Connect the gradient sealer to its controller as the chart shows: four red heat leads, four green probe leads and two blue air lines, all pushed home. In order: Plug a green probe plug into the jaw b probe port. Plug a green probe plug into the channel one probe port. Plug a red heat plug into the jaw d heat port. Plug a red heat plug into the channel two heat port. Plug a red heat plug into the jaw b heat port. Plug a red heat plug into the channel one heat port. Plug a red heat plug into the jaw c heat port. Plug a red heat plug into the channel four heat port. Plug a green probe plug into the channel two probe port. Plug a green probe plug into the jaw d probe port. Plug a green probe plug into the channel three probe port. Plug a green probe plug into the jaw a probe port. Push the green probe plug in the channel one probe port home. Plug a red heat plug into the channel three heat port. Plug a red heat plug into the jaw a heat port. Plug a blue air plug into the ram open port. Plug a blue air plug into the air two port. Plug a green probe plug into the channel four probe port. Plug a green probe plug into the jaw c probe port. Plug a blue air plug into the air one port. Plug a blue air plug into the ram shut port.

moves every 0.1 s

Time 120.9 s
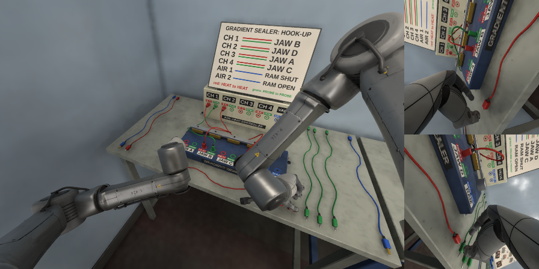C542 R579633314560576476538500593014t515529634i516572636m506547580r490543571e580523326 L467633364443577529455500411015t515471634i517428635m507453580r489457571e406615297 E500541

hold
hold
R499499499 L500499500
L500499500
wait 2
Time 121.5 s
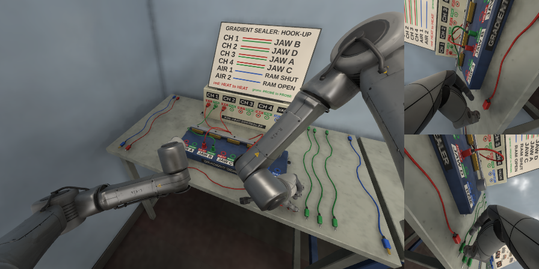C542 R579633314560577476538500592014t515529634i516572636m506547580r490543571e580523326 L467633365443577529455500411015t515471634i517428635m507453580r489457571e406615297 E500541

R500508498 L500507499
R500516499 L500515499
R500517500500499500500 L500517500500499500500
R500515499 L500514500
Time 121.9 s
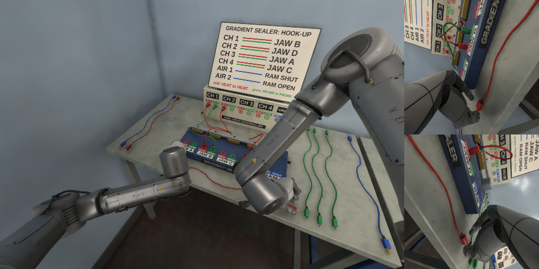C542 R579639314560576476537500593014t515529634i516572636m506547580r490543571e579528328 L467639365442577528456500410015t515471634i517428635m507453580r489457571e406616295 E500541

R500511498 L501510499
R500508499 L500507498e499500499
L500504498
hold
